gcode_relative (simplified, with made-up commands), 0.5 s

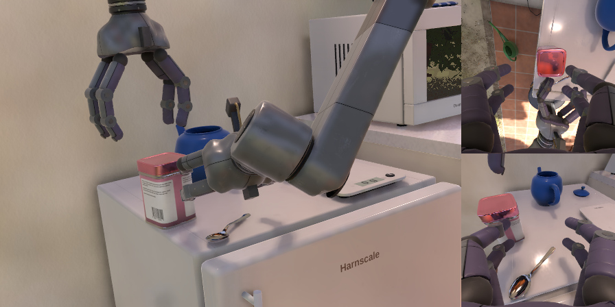R 644 138 935, 89 -21 -40, -23 -97 1, 100, tips 22 -60 176, 22 59 176, -22 59 176, -22 -59 176. L 713 240 1038, -1 0 -100, 11 -99 0, 100, tips 22 59 176, 22 -59 176, -22 -59 176, -22 59 176. Camera -113 542 1178, 85 -47 -23, -51 -86 -9

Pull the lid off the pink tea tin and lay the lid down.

T1 G91 G1 X6.7 Y56.9 Z-20.0 A-1.8 B-7.4 C18.5 S100.2
T2 G91 G1 X15.4 Y-27.3 Z-32.6 A0.0 B-0.3 C0.9 S99.9
